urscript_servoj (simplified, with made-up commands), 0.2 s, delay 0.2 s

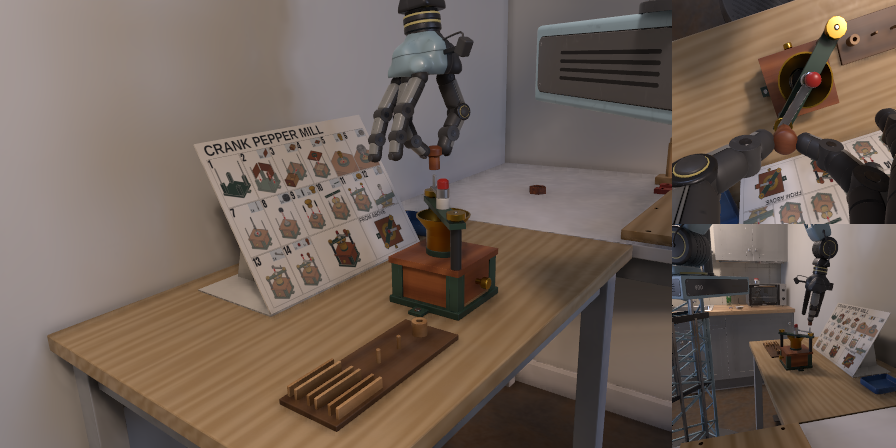R joints -16 34 20 122 -14 36 -69, 468 279 1062, -16 -5 -99, -41 91 2, 19, tips 0 -21 175, 30 95 176, 0 21 177, -30 95 176. Torso joints 693. Base. Camera -480 499 1212, 96 -5 -28, -7 -100 -6
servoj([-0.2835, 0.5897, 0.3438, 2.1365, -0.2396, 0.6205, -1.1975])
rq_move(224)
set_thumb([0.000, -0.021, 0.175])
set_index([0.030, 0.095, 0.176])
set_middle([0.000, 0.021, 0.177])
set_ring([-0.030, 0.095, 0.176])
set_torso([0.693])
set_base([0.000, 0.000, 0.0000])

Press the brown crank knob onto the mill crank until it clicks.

servoj([-0.2692, 0.6116, 0.3487, 2.1347, -0.2364, 0.6012, -1.2125])
rq_move(248)
set_thumb([0.000, -0.011, 0.171])
set_middle([0.000, 0.005, 0.171])
set_base([0.000, 0.000, -0.0002])
